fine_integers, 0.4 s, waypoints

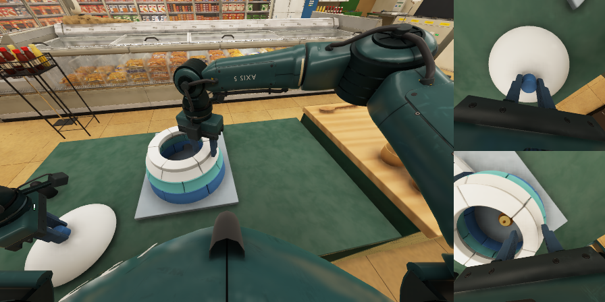R 432 68 155, 0 -1 -100, -34 -94 1, 49. L 229 419 68, -1 0 -100, -76 -65 0, 29. Base. Head 0 46. Camera 110 1 481, 70 0 -72, 0 -100 0
43237,6755,15493,30840,-5485,61,4900,22926,41931,6812,28484,-13186,-82,2882,0,0,0,3,7993

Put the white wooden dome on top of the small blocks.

42167,162,18070,30842,-5495,97,4900,23993,40848,15211,28502,-13193,-54,65,5,-10,0,9,7991
